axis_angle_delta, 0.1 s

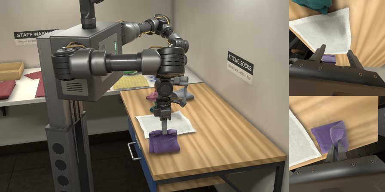R 375 -3 894, 1 -5 -100, 33 -94 5, 10. L 372 325 918, 3 -42 -91, 100 6 0, 70. Base. Camera 677 -1340 1608, -26 89 -37, 96 27 -3

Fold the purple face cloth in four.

right position: -0.8 2.0 -0.5; rotation: -0.92 -0.39 -0.02 2.0; gripper: 0.5
left position: 0.0 0.0 0.1
base: 0.0 0.0 0.0
